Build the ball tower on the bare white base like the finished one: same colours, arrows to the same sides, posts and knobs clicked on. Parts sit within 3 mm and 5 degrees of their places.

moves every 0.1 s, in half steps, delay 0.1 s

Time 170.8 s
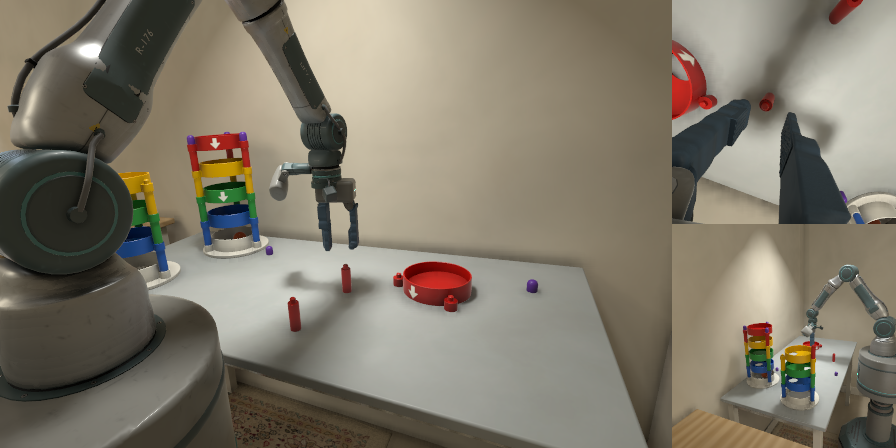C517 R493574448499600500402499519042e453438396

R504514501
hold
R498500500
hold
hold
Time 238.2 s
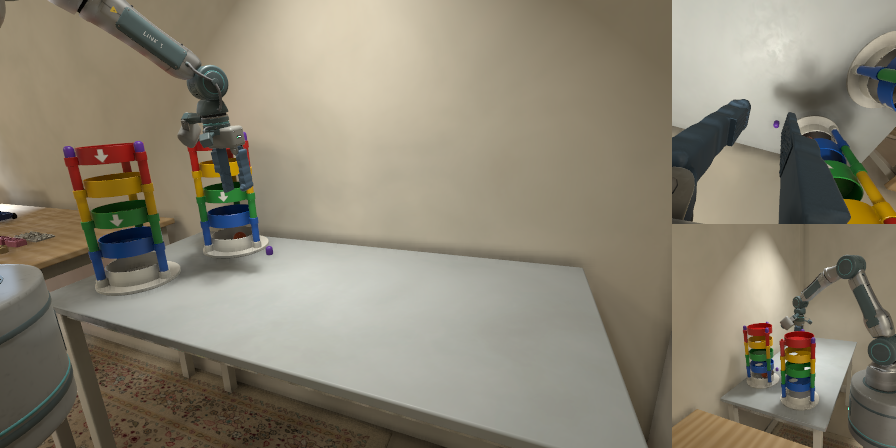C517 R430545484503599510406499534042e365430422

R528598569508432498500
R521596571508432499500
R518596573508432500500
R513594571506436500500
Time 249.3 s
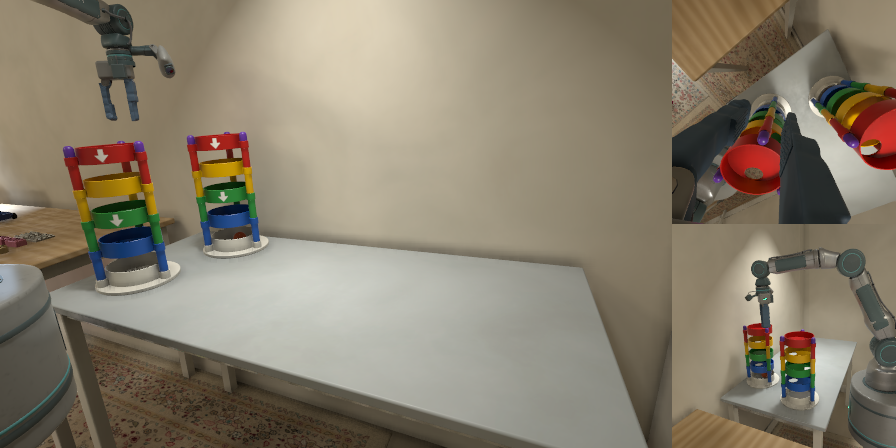C517 R353495526500600499597500523042e335427433

hold
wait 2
R501502496
R501502494
hold
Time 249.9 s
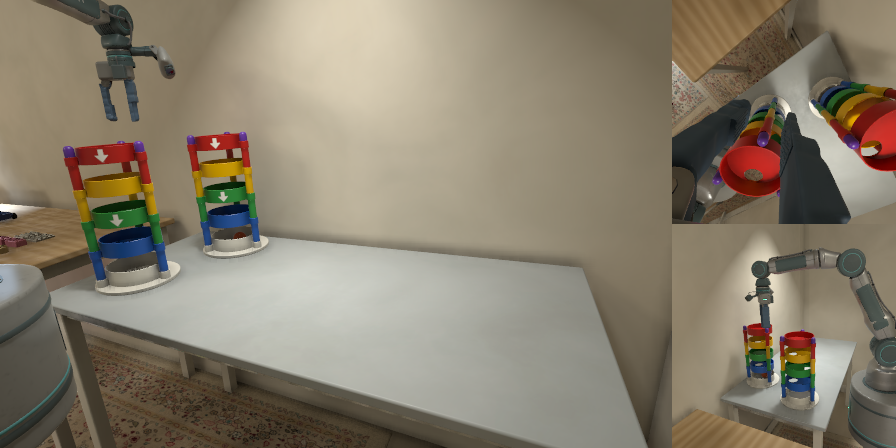C517 R353495526500600500597500523042e335427432

R501500496
hold
hold
hold
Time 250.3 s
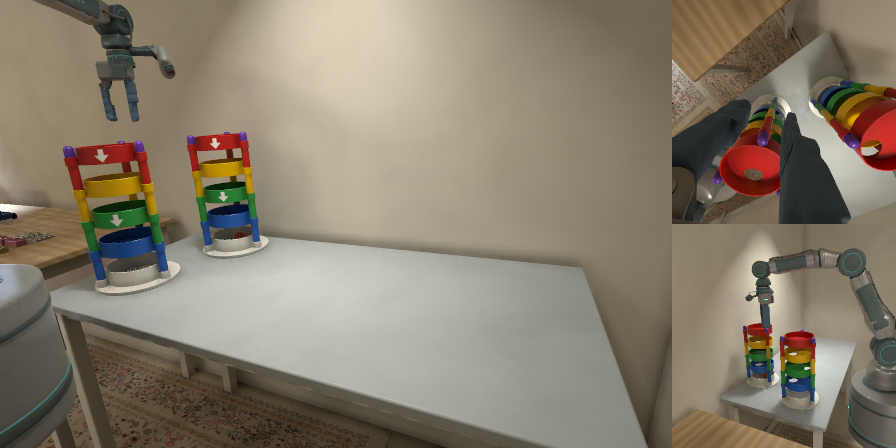C517 R353495525500600500597500523042e335427432

hold
hold
hold
hold
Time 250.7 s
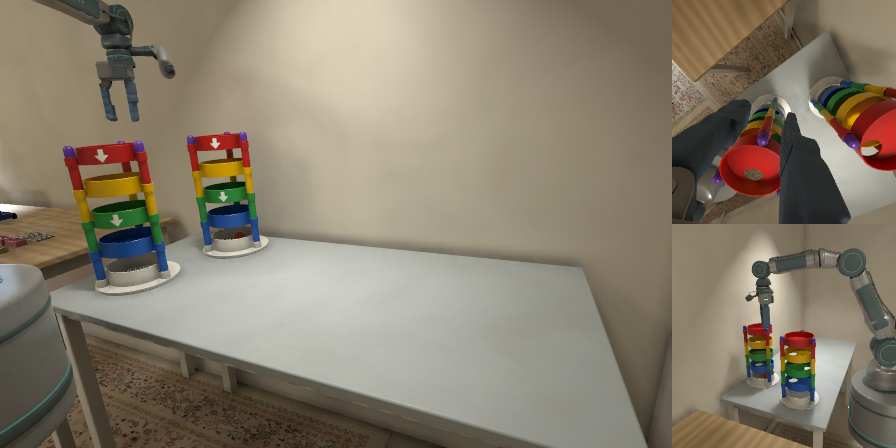C517 R353495525500600500597500523042e335427432

done
